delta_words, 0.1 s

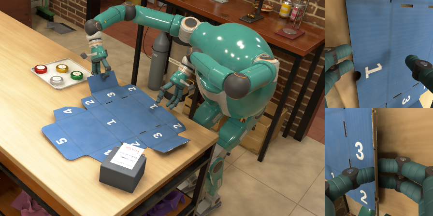R -132 856 1492, 33 81 -49, -57 58 58, 0, tips 0 -11 129, 12 5 130, -12 4 130. L 142 860 1375, -41 84 -35, -63 -54 -56, 70, tips 0 44 144, 12 -43 146, -12 -43 146. Base. Camera 1716, 8 54 84, 99 -15 0

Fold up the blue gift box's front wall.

R right 1 up 41 near 4 ccw 1t500512492i500490494m500492495 L left 1 down 16 away 1 tipaway 0 open 1t500500500i500500500m500500500 B500500500
